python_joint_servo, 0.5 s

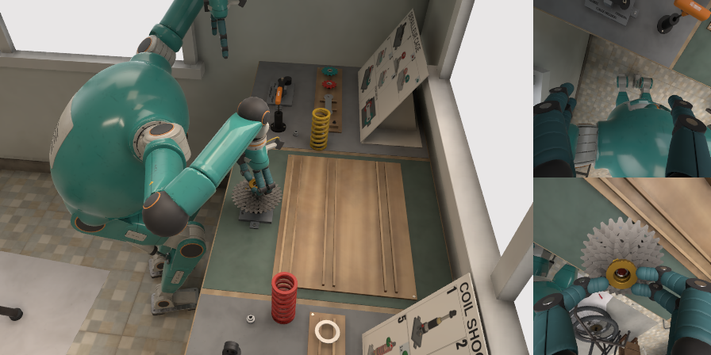R joints 131 124 -66 134 -57 104 -66, 313 -364 92, -2 0 -100, 35 -94 0, 30, tips 0 -25 129, 12 25 131, -12 19 131. L joints 161 68 -63 112 -39 111 4, 311 118 252, 0 0 -100, 0 -100 0, 126, tips 0 75 145, 12 -74 147, -12 -74 147. Torso joints 259. Base. Camera 160 -1207 958, 15 70 -70, 98 -22 0
right.servo_j([2.293, 2.160, -1.156, 2.340, -1.000, 1.822, -1.146])
right.gripper.move(0.030)
right.move_thumb(0.000, -0.025, 0.129)
right.move_index(0.012, 0.025, 0.131)
right.move_middle(-0.012, 0.019, 0.131)
left.servo_j([2.806, 1.184, -1.100, 1.958, -0.687, 1.935, 0.078])
left.gripper.move(0.126)
left.move_thumb(0.000, 0.075, 0.145)
left.move_index(0.012, -0.074, 0.147)
left.move_middle(-0.012, -0.074, 0.147)
torso.move(0.259)
base.move(0.000, 0.000, 0.000)

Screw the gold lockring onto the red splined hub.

right.servo_j([2.376, 2.127, -1.221, 2.339, -1.016, 1.837, -2.142])
right.gripper.move(0.011)
right.move_thumb(0.000, -0.007, 0.120)
right.move_index(0.012, 0.007, 0.123)
right.move_middle(-0.012, 0.006, 0.123)
left.servo_j([2.802, 1.196, -1.098, 1.963, -0.687, 1.936, 0.072])
